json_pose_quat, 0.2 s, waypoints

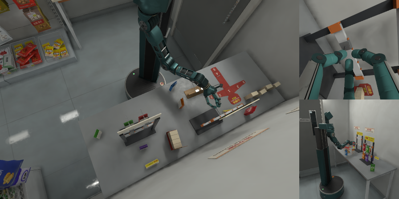R 326 637 179, 67 71 -20, 66 -45 60, 12, tips 0 -14 152, 13 7 153, -12 7 152. Base. Camera 846 229 1226, -35 -6 -94, -34 94 7
{"arm": {"position": [0.326, 0.637, 0.179], "rotation": [0.048, -0.572, -0.520, -0.632], "gripper": 0.012, "thumb": [0.000, -0.014, 0.152], "index": [0.013, 0.007, 0.153], "middle": [-0.012, 0.007, 0.152]}, "base": [0.000, 0.000, 0.000]}

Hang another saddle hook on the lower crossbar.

{"arm": {"position": [0.296, 0.612, 0.182], "rotation": [0.053, -0.569, -0.519, -0.636], "index": [0.013, 0.007, 0.152], "middle": [-0.013, 0.007, 0.152]}, "base": [0.000, 0.000, 0.001]}
